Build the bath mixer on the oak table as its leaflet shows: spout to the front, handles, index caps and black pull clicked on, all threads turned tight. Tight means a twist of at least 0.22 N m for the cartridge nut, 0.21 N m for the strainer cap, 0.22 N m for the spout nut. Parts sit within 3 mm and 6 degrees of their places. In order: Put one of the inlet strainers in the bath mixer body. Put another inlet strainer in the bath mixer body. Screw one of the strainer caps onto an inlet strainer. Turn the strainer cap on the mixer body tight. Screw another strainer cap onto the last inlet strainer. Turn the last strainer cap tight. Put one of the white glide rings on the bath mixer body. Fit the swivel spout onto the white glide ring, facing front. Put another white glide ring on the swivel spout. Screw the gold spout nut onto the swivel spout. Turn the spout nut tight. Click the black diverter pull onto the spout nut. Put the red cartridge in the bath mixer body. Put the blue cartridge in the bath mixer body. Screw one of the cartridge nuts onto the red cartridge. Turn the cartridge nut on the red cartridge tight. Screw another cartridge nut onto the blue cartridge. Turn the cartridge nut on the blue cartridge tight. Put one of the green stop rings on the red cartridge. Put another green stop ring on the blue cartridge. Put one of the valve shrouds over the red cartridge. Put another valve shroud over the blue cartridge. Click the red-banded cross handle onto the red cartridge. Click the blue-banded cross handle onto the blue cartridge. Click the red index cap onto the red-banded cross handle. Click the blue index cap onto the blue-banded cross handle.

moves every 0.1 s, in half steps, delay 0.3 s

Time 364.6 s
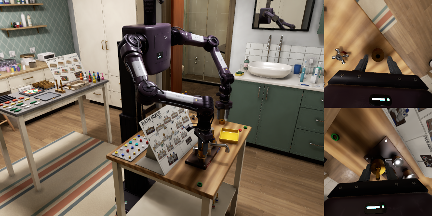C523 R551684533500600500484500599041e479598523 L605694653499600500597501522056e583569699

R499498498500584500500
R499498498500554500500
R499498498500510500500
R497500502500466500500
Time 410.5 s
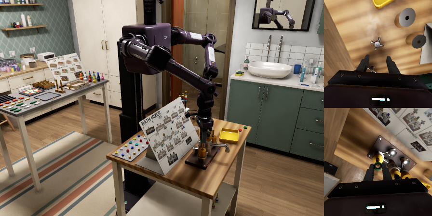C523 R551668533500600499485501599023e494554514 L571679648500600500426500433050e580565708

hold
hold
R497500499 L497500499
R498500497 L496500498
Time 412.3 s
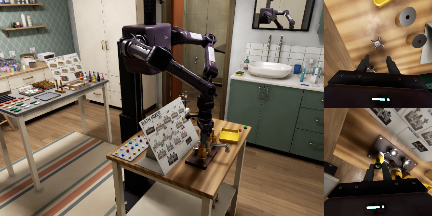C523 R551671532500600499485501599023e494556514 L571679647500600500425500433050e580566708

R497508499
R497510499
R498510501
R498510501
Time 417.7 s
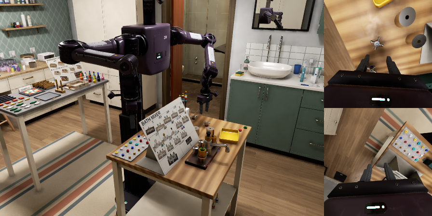C523 R459632511500600500485500599036e392548539 L570679647500600500425500433050e580566707

hold
hold
hold
hold
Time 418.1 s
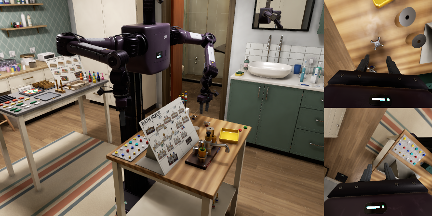C523 R453629509500600500485500599036e390545543 L571679647500600500425500433050e580566707

hold
hold
R498500504
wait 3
B499500494
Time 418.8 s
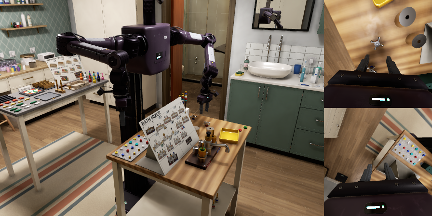C523 R453629509500600500485500599036e390545543 L571679647500600500425500433050e580566707

B498500480
B496499463
B494499450
B493499441
R497500502 B493498435
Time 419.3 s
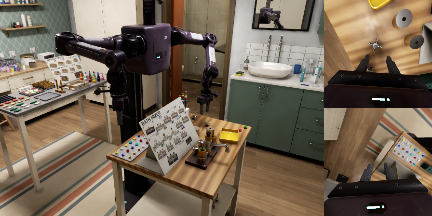C523 R445629511500600500491500600036e384545548 L571679641500600500422499438050e583566701

B492498433
B492499436
B493499443
B495499454
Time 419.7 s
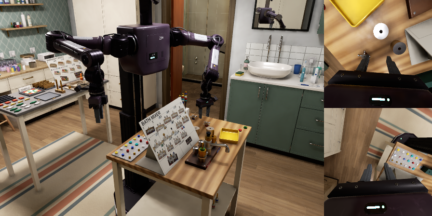C523 R417629519500600500510500599036e365545568 L566679623500600500411500454050e591566679

B497500468
B498500484
hold
hold
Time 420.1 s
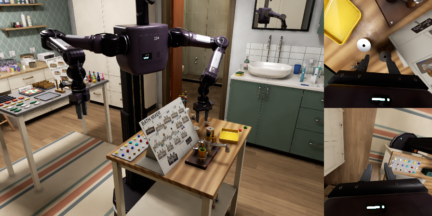C523 R398629529500600500525500597036e354545585 L561679610500600500405500468050e593566661

hold
hold
L500498504
L513500506
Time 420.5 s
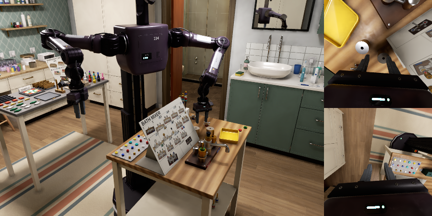C523 R398629529500600500526500597036e354545585 L561679609500600500405500469050e593566661

L530504510
L551508517
L571510526500498500496
L590514531
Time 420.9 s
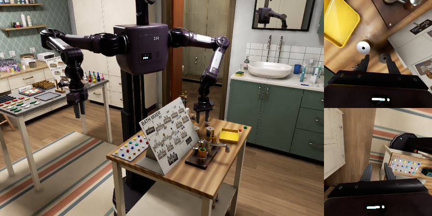C523 R398629530500600500526500597036e354545586 L564679610500600500405500469050e593565663

L604516534500498500491
L608514536
L609514535500498500497
L607516535e499496506
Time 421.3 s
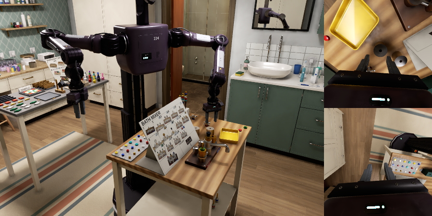C523 R398629530500600500526500597036e354545586 L583683616500600500405500467041e593564671

L607516535e501498494
L607514535499498498500e503502486
L607514535
L607516535
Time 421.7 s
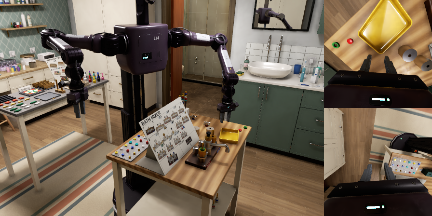C523 R398629530500600500526500597036e354544585 L608686624499600500406499466038e592563673

L601522533500498500500
L586526528
L569528523
L540524515
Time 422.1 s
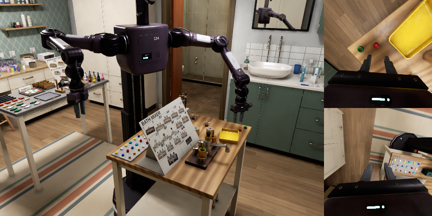C523 R398629530500600500526500597036e354545586 L631690631499600500406499465038e593567667

L516520507
L503512505
L499502503
hold
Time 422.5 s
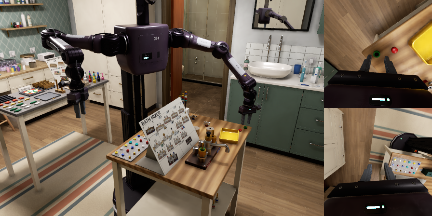C523 R398629530500600500526500597036e354545586 L641696634499600500406499465038e592574658

hold
hold
L500512500
L500524500
L498528501
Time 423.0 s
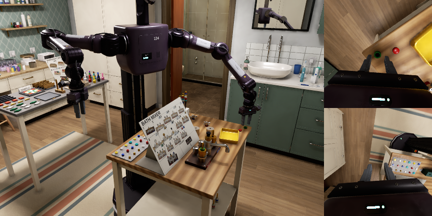C523 R398629530500600500526500597036e353545586 L642697635499600500406499465038e591575658

L501522502499500498500
L498512501
hold
L498498501
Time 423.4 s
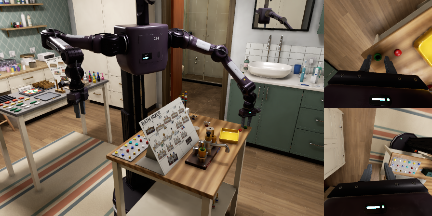C523 R398629530500600500526500597036e353545586 L642702634499600500406499465038e590580654

L499498503500500500480
L498498501
hold
hold
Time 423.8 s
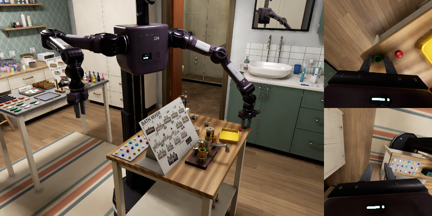C523 R398629530500600500526500597036e354545586 L642703634500600500406500465038e589581654

hold
hold
hold
L498498501500500500495
